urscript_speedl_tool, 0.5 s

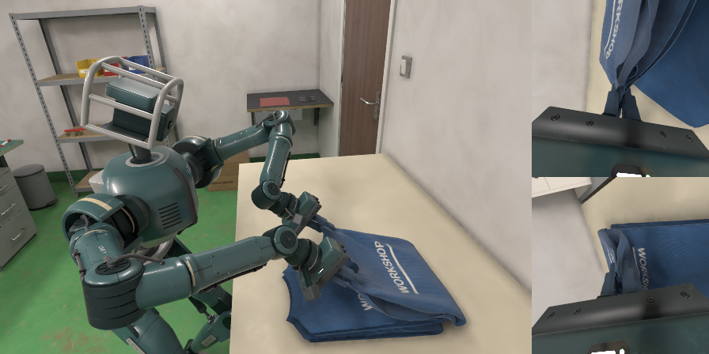R 168 534 541, 79 61 7, -61 79 -6, 8. L 144 534 743, 80 60 7, -60 80 -4, 7. Base. Camera 1467, -2 44 90, 100 6 0

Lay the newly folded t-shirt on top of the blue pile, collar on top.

speedl(in_tool([0.003, 0.078, -0.006, 0.08, 0.00, 0.00]), a=5) # right
rq_move(245) # right
speedl(in_tool([0.003, 0.077, -0.006, 0.07, 0.00, 0.00]), a=5) # left
rq_move(245) # left
set_base([0.000, 0.000, 0.000])
